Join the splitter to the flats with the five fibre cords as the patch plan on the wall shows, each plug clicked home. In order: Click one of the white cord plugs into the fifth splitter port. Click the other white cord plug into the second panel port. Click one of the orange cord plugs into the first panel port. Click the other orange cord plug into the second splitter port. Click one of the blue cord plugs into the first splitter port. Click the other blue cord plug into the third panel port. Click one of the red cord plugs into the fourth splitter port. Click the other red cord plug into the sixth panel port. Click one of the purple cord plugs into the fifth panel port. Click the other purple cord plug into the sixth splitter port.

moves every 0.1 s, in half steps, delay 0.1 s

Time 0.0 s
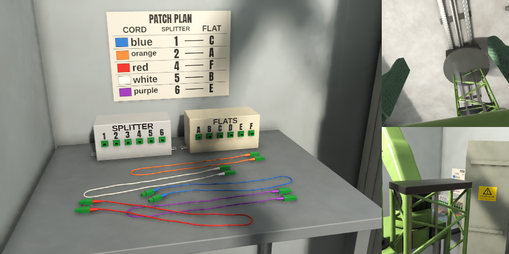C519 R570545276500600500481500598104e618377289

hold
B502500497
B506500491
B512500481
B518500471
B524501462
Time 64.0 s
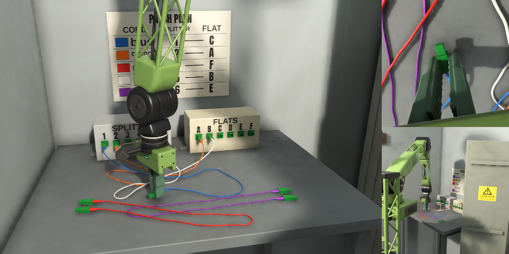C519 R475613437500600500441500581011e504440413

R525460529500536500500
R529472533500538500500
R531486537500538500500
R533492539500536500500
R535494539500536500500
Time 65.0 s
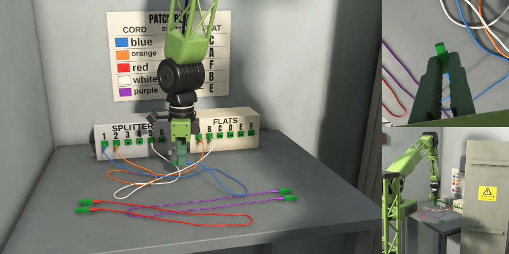C519 R491602456499600500506500600011e521431424

R533496539500538500500
R533496541500536498500
R535494541500536498500
R535496541500538500500
R535496539500538500500
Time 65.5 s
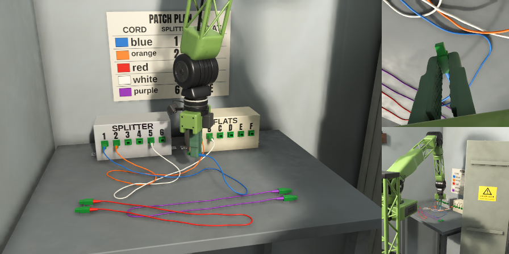C519 R500600466500600500540500592011e529431431

R533496539500536500500
R535496539502536500500
R535494541502538500500
R535494541500538500500
R533496539500538500500
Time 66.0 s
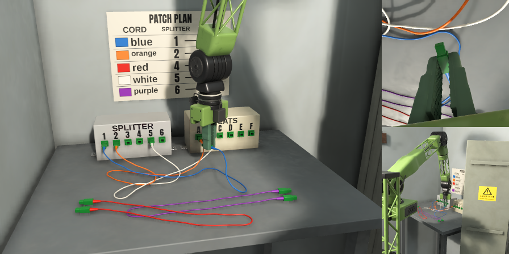C519 R510599477500600500570500572011e538431437

R535496539500536500500
R535496539500536500500
R531498541500536500500
R527502541500534500500
R521506542500530500500
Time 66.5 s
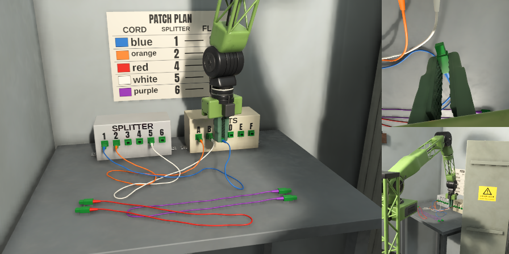C519 R519598488500600500590500543011e546432444

R515512542500526500500
R505520540500520500500
R499526534500516500500
R497522528502512500500
R496514520502506500500
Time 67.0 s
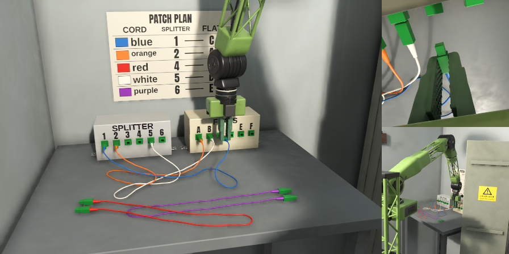C519 R522602499500600500598500522011e550438449

R498508510
hold
hold
hold
R500498508500502500500
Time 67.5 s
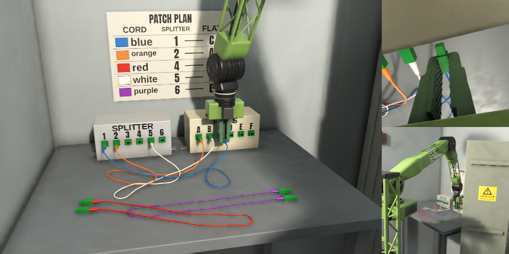C519 R522604502500600500598500519011e549441451

R500498514
R498498516
R498500514
R498500514
R496500516
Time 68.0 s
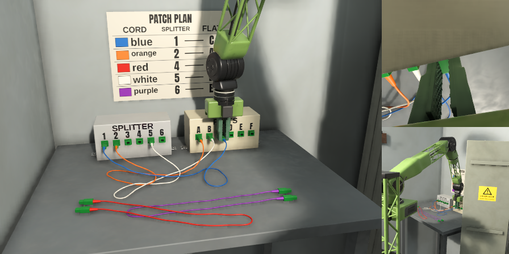C519 R521604505500600500598500518011e550442452

R496498520500500500500
R496498520
R496498518
R496498516
hold
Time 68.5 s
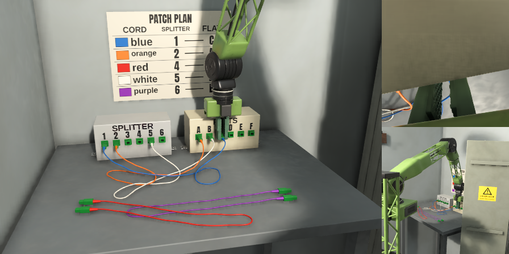C519 R521604507500600499598500518011e550444453

hold
R498498510
R500498504
R500498500
hold
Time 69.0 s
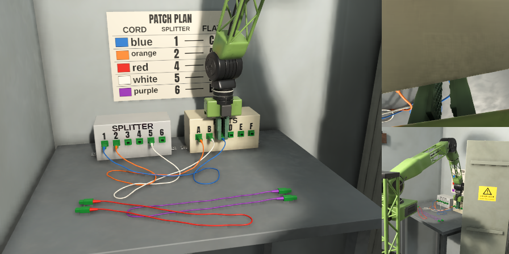C519 R521604507500600499598500518011e550444453

R502498498
hold
hold
R502498500500502500515
hold
hold
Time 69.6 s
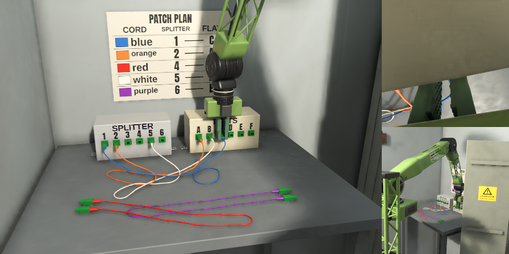C519 R521604508499600500598501518015e550443453

hold
hold
hold
hold
R500480490
R496460478500496500500
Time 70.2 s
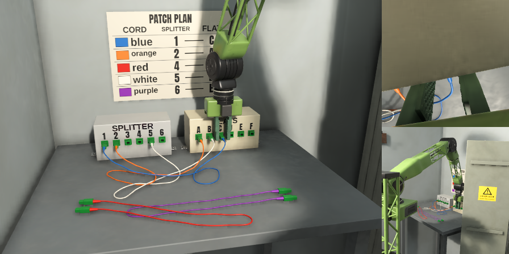C519 R521604507500600500598500518026e550443453

R475454459500486500500
R451468443500474500500
R431486436498466500500
R423498434498462500500
R423506434500460500500
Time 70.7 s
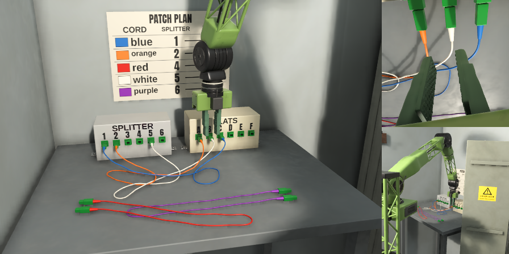C519 R509595494499600499593501538026e544434444

R423506434500462500500
R423502436500462500500
R421504436500462500500
R421504434500462500500
R423504434500462500500
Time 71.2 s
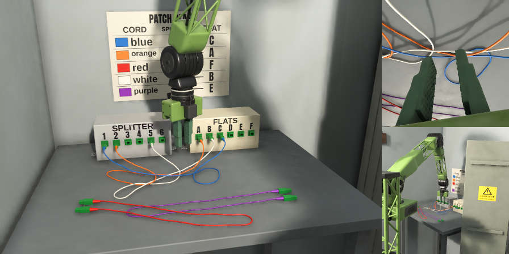C519 R488597476500600500573500568026e528434432

R423506436500460500500
R421506434500460500500
R421504434500462500500
R423504434498462500500
R423504436498462502500
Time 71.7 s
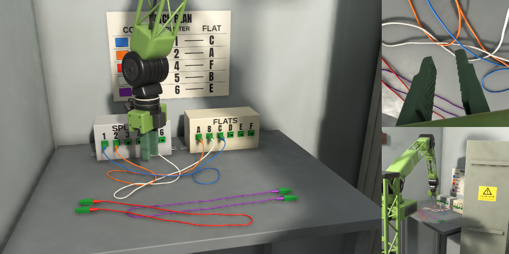C519 R467598458500600500543500590026e512436419

R423504436500462502500
R423502434500462500500
R423504434500462500500
R429504442500466500500
R439504449500470500500
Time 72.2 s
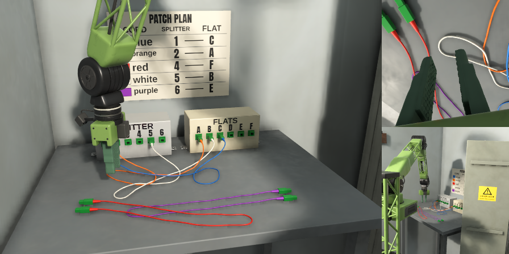C519 R446599440500600500508500600026e499439405

R455504461500476502500
R467502473500484502500
R484500486500492500500
R494500496
hold
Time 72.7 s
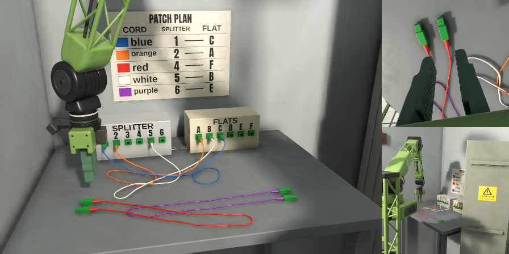C519 R436600432500600500492500600026e492441397

hold
R494518500
R488540500
R486554500
R490554498500502502500
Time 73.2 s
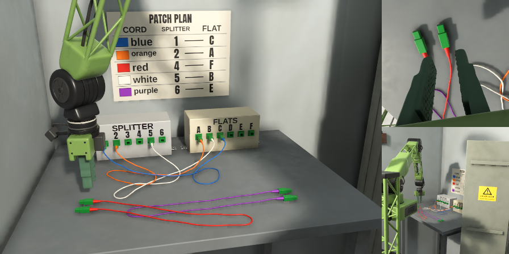C519 R434605432500600500492500600026e490445398

R494546498
R498540500
R498530500
R500520500
R500510500
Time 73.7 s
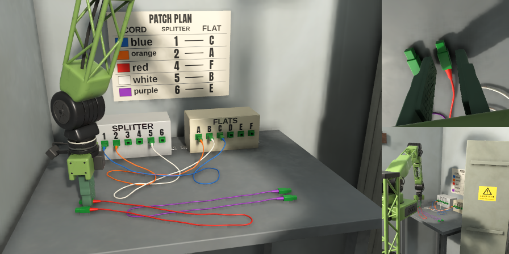C519 R433616432499600500493500600026e487455399

hold
R500500500500500500474
hold
R502502500
hold
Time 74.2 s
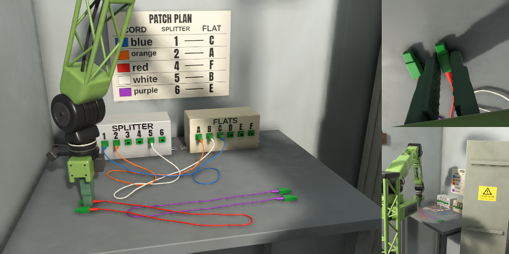C519 R433617432499600500493500600012e486456400

hold
hold
hold
hold
R500480500500504500500
R500458502500512500500
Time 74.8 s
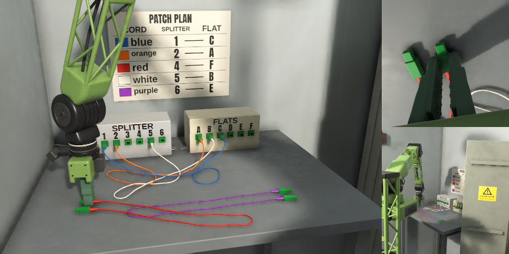C519 R434617432500600500494500600011e486456400

R506442512500522500500
R513444526500532500500
R519458538500536500500
R523472541500536498500
R523484545500536498500
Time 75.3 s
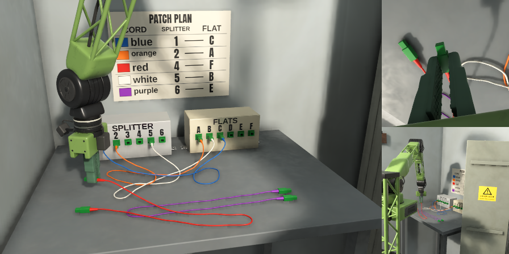C519 R437604438499600500519500598011e492446401

R523490549500536500500
R525492551500536500500
R525492551500536500500
R525494549500536500500
R525494549500536500500
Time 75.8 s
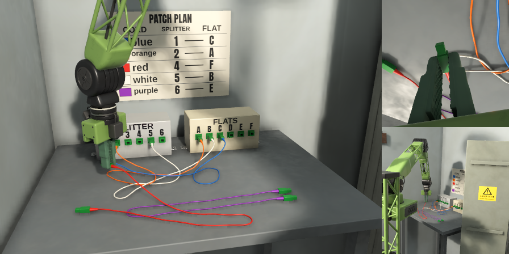C519 R443601452500600500551500586011e498445409

R525494551500538500500
R525492551500538500500
R525492551500536500500
R527494549502536500500
R525494549502536500500
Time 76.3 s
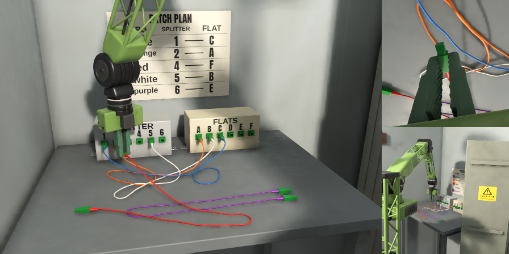C519 R450599466500600500578500563011e504446417

R525492551500536500500
R523494551500534500500
R521500548500532500500
R513506546500530500500
R507514546500526500500
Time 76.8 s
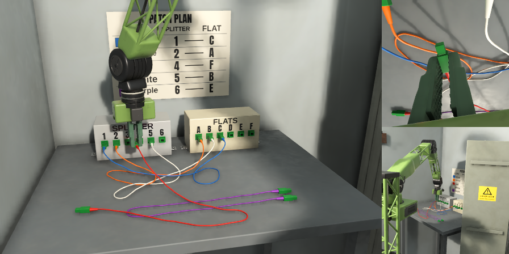C519 R456598479500600500594500535011e510447425

R503520542500520500500
R499524538500514500500
R495520528500510500500
R496516518502506500500
R498508508
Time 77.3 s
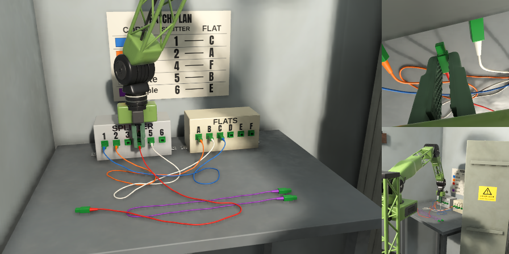C519 R456603489500600500598500520011e512456431

hold
R500500500500500500500
R500500500
R500500502
R500498508498502500500
R500500516
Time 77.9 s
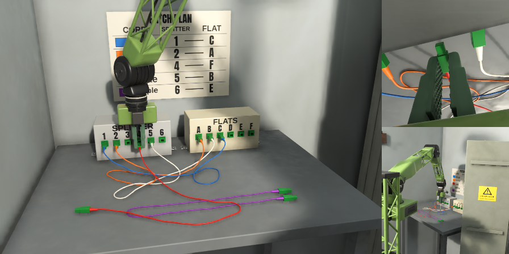C519 R456604490500600500598500519011e512457431

R500502518
R500502516
R498500514
R496500516
R496500518
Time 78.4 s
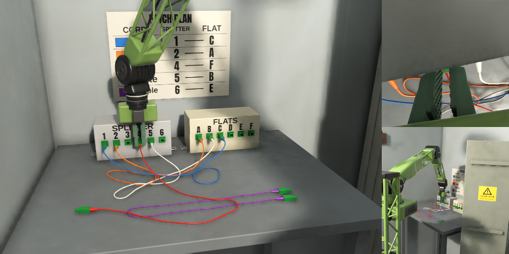C519 R456604494500600499598500519011e513460434

R496500520
R494502518
R494502516
hold
hold
R496502510
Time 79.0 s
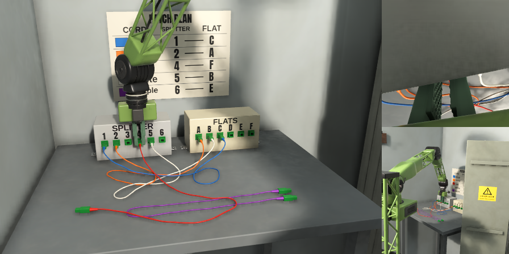C519 R456604495501600498598499518011e513462435

R498502504
R498502500
R500502500
hold
hold
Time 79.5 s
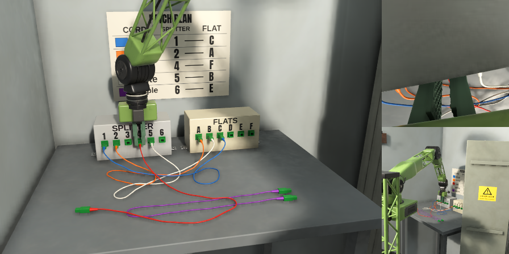C519 R456604495500600500598500519011e513461434

R500500500500500500515
hold
R500500500498500500500
hold
hold
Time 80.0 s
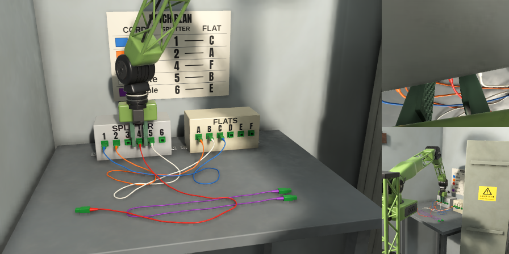C519 R456604495500600499598500519026e513461434

hold
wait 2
R502480492
R500462482500498500500
R493456466500486500500
R485468456500472500500
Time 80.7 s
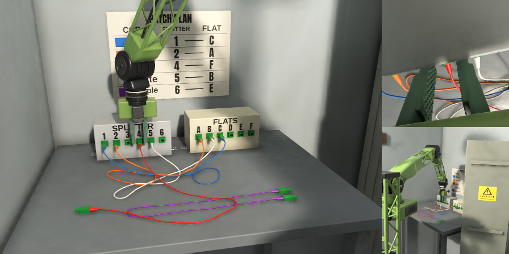C519 R456600494500600499598500519026e513457433

R479482454500466500500
R477494457500464500500
R475500459500464500500
R475502459500464500500
R475502459502462500500
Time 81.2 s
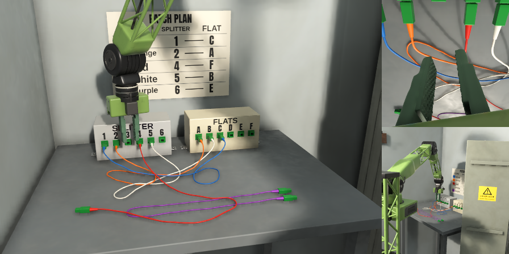C519 R451595482500600499588500548026e509450425

R477502459500462500500
R477502459500464500500
R475502459500464500500
R475500459500464500500
R475500461500464500500
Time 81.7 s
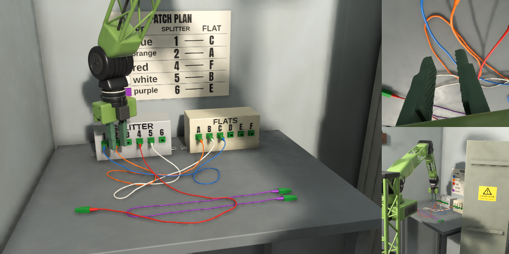C519 R444596470500600500566500575026e504449418

R475500459500464500500
R477502459500464500500
R477502459500464500500
R475500459500464500500
R475500461500464500500
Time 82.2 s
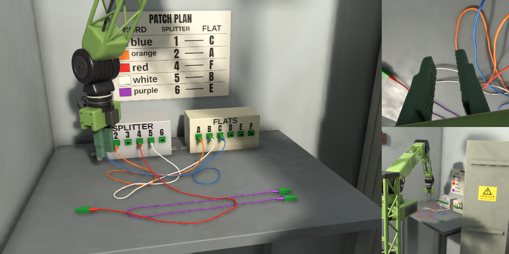C519 R438596459500600500537500593026e499447411

R477502461500464500500
R479502464500468500500
R481500470500472500500
R485500476500478500500
R490500482500486500500
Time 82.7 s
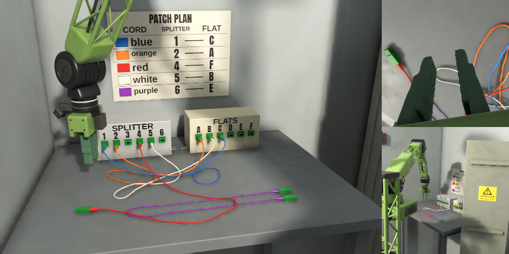C519 R431596449500600500506500600026e494447405

R496500492500494500500
R500500498
hold
hold
B499499501
B495491504
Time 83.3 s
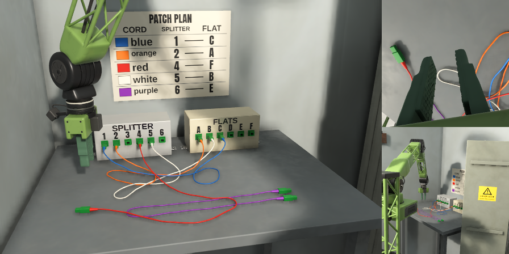C519 R430596447500600501499499600026e493446403

B487479509
B479467514
B476461516
B476464516
B482474511
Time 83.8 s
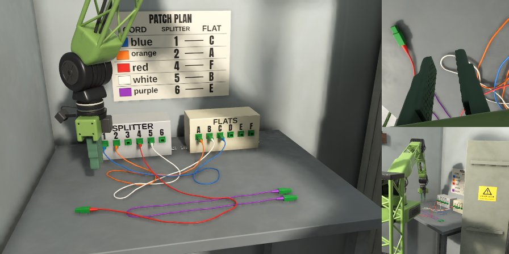C519 R439596442500600501496499600026e504446401

R498500498 B492488506
hold
R498504500500498500500
hold
hold
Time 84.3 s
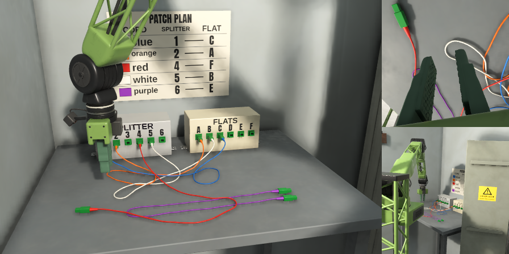C519 R444596439500600501493499600026e510447399

hold
hold
hold
R492504480
R481510458
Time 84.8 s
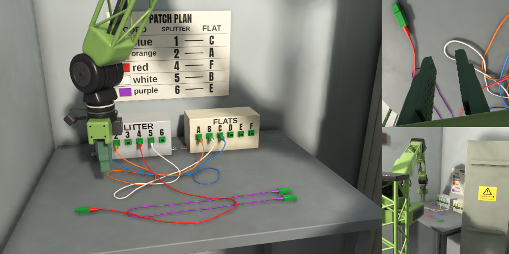C519 R444596439500600501493499600026e510447399

R473514443
R471514441
R475510451
R483506466498500500500
R492504484
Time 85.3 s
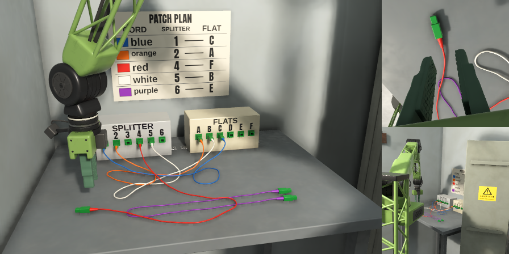C519 R438599425500600501493499600026e505448391

hold
hold
hold
R494520500
R486538498
R486552498
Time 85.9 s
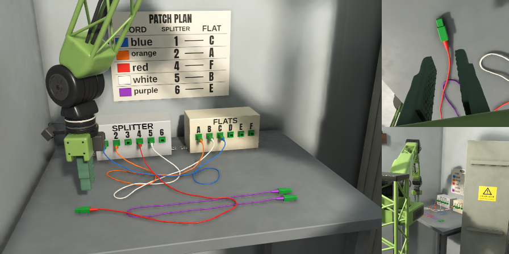C519 R437601424500600500493500600026e503450390

R488552498
R494548498
R498540498
R500528500
R500520500
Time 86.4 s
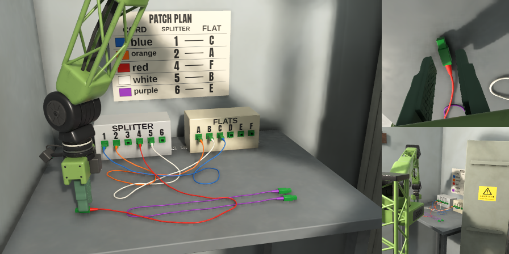C519 R434614423500600500493500600026e499461391

hold
R500502500
R500500500502500500474
hold
hold
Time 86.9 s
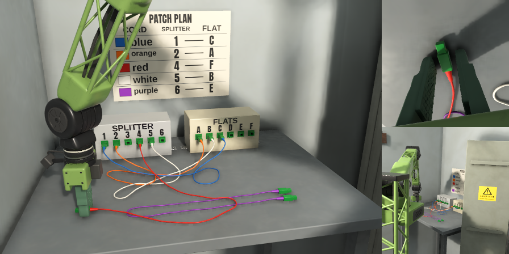C519 R434617423500600500493500600026e499463391

R500500500
hold
hold
hold
hold
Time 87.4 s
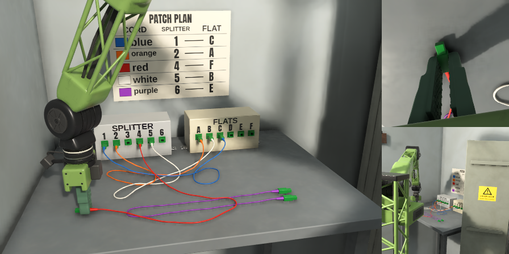C519 R434617423500600501493499600011e499463391

R500480502500504500500
R504456504500512500500
R522438514500522500500
R545438527498528500500
R565456545498530500500
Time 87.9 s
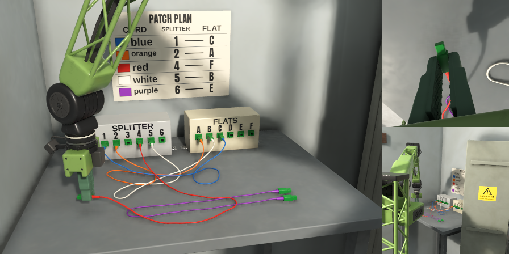C519 R437607425500600501504499600011e501456391

R581478554500530500500
R587492556500528500500
R589494558500528500500
R589494558500528498500
R589498558498526498500
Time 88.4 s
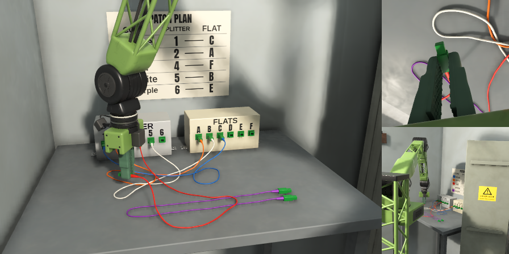C519 R460602440499600500531500595011e513444402

R587496558498526500500
R589494558500528500500
R589494556500528498500
R587496558500526498500
R587496560500526500500
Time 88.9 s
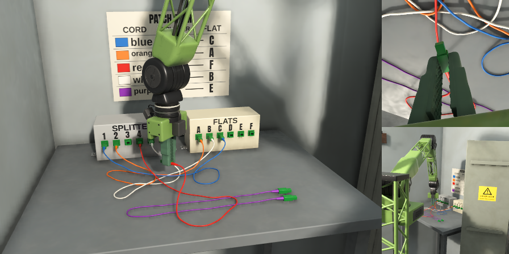C519 R484601456500600499555501584011e527438416

R589496558500528500500
R587494558500528500500
R587496558500526498500
R589496558500526498500
R589496558500526500500
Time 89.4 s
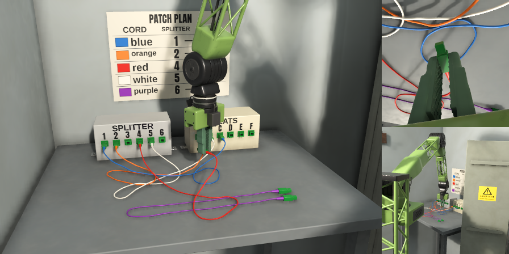C519 R508600472500600499574501567011e543435430

R589496558500528500500
R587494558500528500500
R587494558500526500500
R587496556500526498500
R583496554500526498500
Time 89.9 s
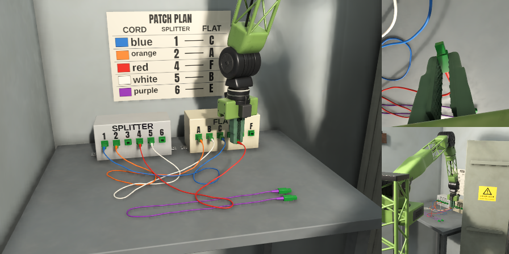C519 R532598487499600499589501546011e560433443

R575498554502526500500
R561506555502524500500
R541516553500520500500
R517526546500516500500
R503526536500514500500
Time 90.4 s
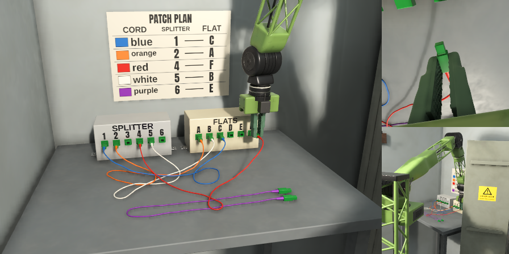C519 R548600502499600499597501526011e574435452

R497520526500510500500
R496514520500506500500
R498508510
hold
hold
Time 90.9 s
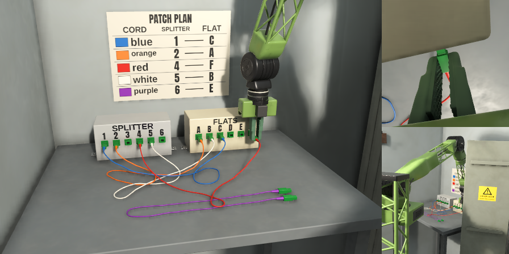C519 R548605507499600499598501519011e575441456

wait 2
R502498502502502498500
R504496504
R502496506
R500498508
R498500510
